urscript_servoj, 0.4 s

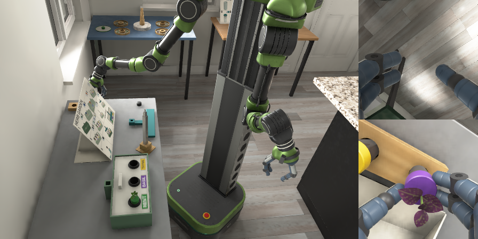R joints 66 25 54 40 -65 104, 367 -701 858, 0 0 -100, -100 4 0, 28, tips 0 -22 145, 12 24 146, -12 22 146. L joints 39 -7 138 -36 -106 -137, 281 464 1102, -1 0 -100, -18 98 0, 38, tips 0 29 145, 12 -27 146, -12 -27 146. Torso joints 763. Base. Camera 1056 655 1916, -56 -52 -64, -72 70 6
servoj([1.1473, 0.4388, 0.9467, 0.6909, -1.1346, 1.8147]) # right
rq_move(199) # right
set_thumb([0.000, -0.022, 0.145]) # right
set_index([0.012, 0.024, 0.146]) # right
set_middle([-0.012, 0.022, 0.146]) # right
servoj([0.6890, -0.1183, 2.4089, -0.6210, -1.8480, -2.3970]) # left
rq_move(177) # left
set_thumb([0.000, 0.029, 0.145]) # left
set_index([0.012, -0.027, 0.146]) # left
set_middle([-0.012, -0.027, 0.146]) # left
set_torso([0.763])
set_base([0.000, 0.000, 0.0000])

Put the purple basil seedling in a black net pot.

servoj([1.1480, 0.4233, 1.0162, 0.6756, -1.1765, 1.8513]) # right
rq_move(229) # right
set_thumb([0.000, -0.013, 0.142]) # right
set_index([0.012, 0.016, 0.144]) # right
set_middle([-0.012, 0.014, 0.145]) # right
